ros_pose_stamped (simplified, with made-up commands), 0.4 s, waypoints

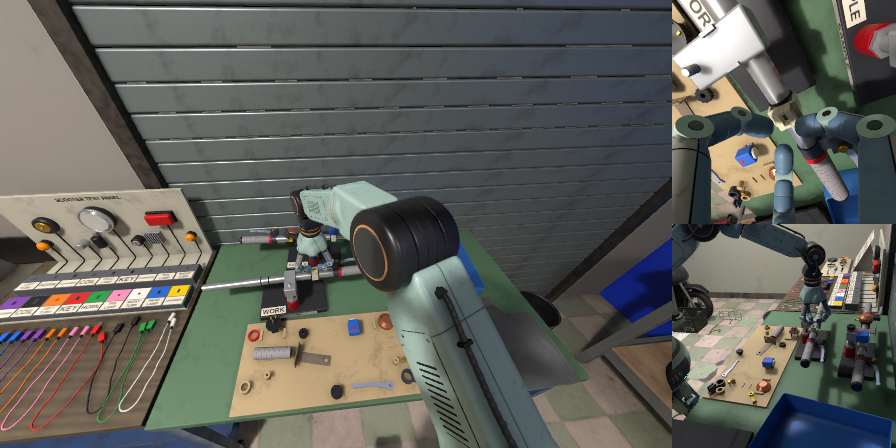R 537 264 161, -3 -1 -100, 60 -80 -1, 23, tips 0 -19 133, 17 10 133, -17 10 133. Base. Camera 57 207 740, 77 -2 -64, -3 -100 0
pose: {position: {x: 0.5374, y: 0.2642, z: 0.1605}, orientation: {x: -0.948, y: -0.319, z: 0.015, w: 0.002}}
gripper: {position: 0.0227}
thumb: {thumb_x: 0.0000, thumb_y: -0.0190, thumb_z: 0.1328}
index: {index_x: 0.0170, index_y: 0.0096, index_z: 0.1330}
middle: {middle_x: -0.0169, middle_y: 0.0097, middle_z: 0.1327}
base: {forward: 0.0000, left: 0.0000, turn_left: 0.000}

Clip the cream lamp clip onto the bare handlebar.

pose: {position: {x: 0.5380, y: 0.2642, z: 0.1631}, orientation: {x: -0.948, y: -0.319, z: 0.006, w: -0.001}}
gripper: {position: 0.0075}
thumb: {thumb_x: 0.0000, thumb_y: -0.0139, thumb_z: 0.1329}
index: {index_x: 0.0088, index_y: 0.0048, index_z: 0.1332}
middle: {middle_x: -0.0089, middle_y: 0.0049, middle_z: 0.1330}
